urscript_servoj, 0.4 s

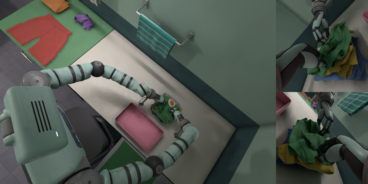R joints 66 37 -47 33 144 -78 -69, 643 -202 64, 12 28 -95, 20 93 29, 2, tips 13 39 104, 21 52 104, 4 55 105. L joints 71 18 -66 65 51 -36 33, 614 -95 68, 24 -18 -95, -64 71 -30, 2, tips 12 -42 104, 16 -57 105, 4 -57 104. Torso joints 225. Base. Camera 275 -166 1037, 24 21 -95, 84 -54 10
servoj([1.1536, 0.6372, -0.8181, 0.5842, 2.5086, -1.3686, -1.2056]) # right
rq_move(249) # right
set_thumb([0.013, 0.039, 0.104]) # right
set_index([0.021, 0.052, 0.104]) # right
set_middle([0.004, 0.055, 0.105]) # right
servoj([1.2370, 0.3182, -1.1555, 1.1374, 0.8879, -0.6247, 0.5796]) # left
rq_move(248) # left
set_thumb([0.012, -0.042, 0.104]) # left
set_index([0.016, -0.057, 0.105]) # left
set_middle([0.004, -0.057, 0.104]) # left
set_torso([0.225])
set_base([0.000, 0.000, 0.0000])

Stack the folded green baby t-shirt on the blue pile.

servoj([1.1786, 0.6033, -0.8114, 0.5033, 2.5185, -1.3983, -1.2301]) # right
rq_move(255) # right
set_thumb([0.018, 0.071, 0.083]) # right
set_index([0.017, 0.034, 0.096]) # right
set_middle([0.004, 0.042, 0.100]) # right
servoj([1.2459, 0.3116, -1.1627, 1.1084, 0.9096, -0.6097, 0.5557]) # left
rq_move(255) # left
set_thumb([0.018, -0.075, 0.082]) # left
set_index([0.017, -0.033, 0.096]) # left
set_middle([0.004, -0.046, 0.100]) # left
set_base([0.000, 0.000, -0.0003])
